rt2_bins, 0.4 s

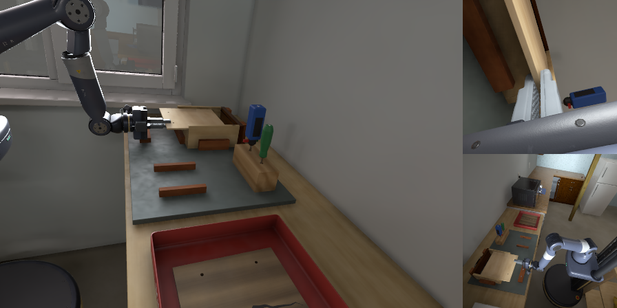R 632 170 93, 100 1 0, 0 0 100, 6. Base. Camera 501 -755 454, 36 82 -44, 93 -34 14

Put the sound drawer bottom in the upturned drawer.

0 164 128 128 128 128 127 255 128 128 128
